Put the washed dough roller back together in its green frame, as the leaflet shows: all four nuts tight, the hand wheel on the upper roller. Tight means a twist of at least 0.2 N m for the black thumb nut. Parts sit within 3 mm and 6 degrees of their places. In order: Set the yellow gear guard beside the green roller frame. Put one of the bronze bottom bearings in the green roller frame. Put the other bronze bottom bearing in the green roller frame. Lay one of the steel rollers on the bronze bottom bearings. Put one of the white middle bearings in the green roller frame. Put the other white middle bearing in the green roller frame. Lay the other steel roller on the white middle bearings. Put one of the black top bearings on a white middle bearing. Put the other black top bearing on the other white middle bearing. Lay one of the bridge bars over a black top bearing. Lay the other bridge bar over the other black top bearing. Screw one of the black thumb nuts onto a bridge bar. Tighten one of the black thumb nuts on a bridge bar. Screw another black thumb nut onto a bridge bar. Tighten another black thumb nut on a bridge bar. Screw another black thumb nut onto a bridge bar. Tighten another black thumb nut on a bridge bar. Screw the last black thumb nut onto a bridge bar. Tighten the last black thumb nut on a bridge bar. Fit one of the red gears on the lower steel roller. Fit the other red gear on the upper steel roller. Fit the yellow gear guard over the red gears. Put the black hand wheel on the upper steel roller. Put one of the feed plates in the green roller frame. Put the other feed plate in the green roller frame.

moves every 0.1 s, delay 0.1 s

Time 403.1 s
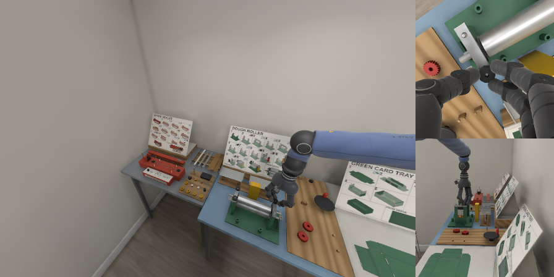C534 R588663351500600500452500588012t500482676i515517678m485516677e667542289

R498498498500548500500e502507498
R498498499500541500500e499493500
R498498499499531500500e497487502
R498498499499518500500
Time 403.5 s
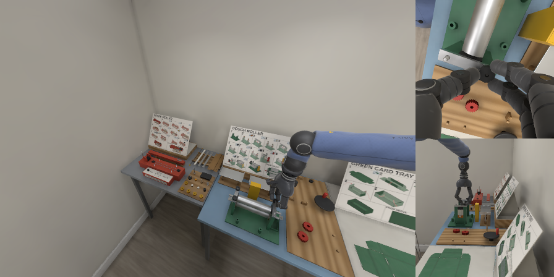C534 R587663351500600500515500599012t500481676i515517678m485516678e668543289

R498498499500507500500
hold
hold
Rt500508497i500492498m500492497
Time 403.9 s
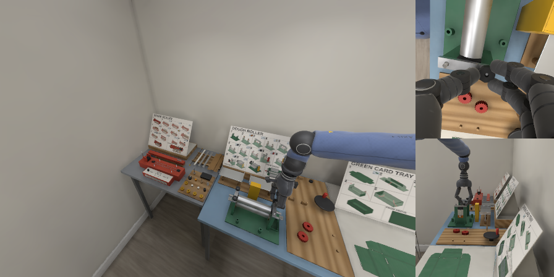C534 R587663351500600500526500597012t500481676i515517678m485516678e667541289

Rt500503499i500497499m500497499
R499499499t500499500i500501500m500501500
Rt500498500i500502500m500502500
Rt500497500i500503500m500503500
Rt500496500i500504500m500504500
Rt500496500i500505500m500507500
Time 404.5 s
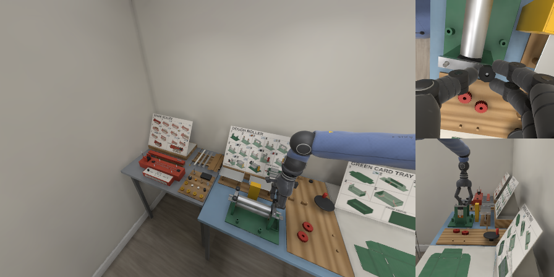C534 R587663351500600500526500597018t500478676i515520678m485519678e667541289

Rt500497500
Rt500498500
hold
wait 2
R498499499500499500500
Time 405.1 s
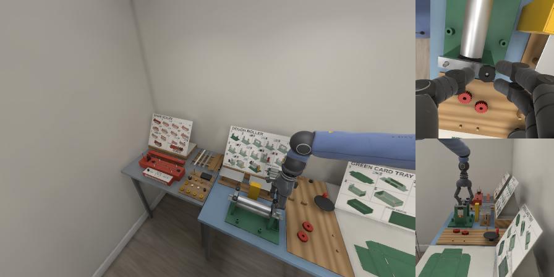C534 R587663351500600500526500597028t500474676i515525678m485525678e667541289

R499499499500489500500
R499498499500478500500e499496500
R499498500500466500500
R499498500500457500500e499493500
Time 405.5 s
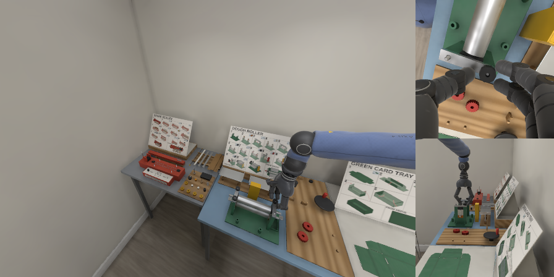C534 R587663351500600500495500600028t500474676i515525678m485525678e667540289

R500499500501453500500
R500498500501452500500e499491499
R500499500500452500500
R500499500500452499500e497491502
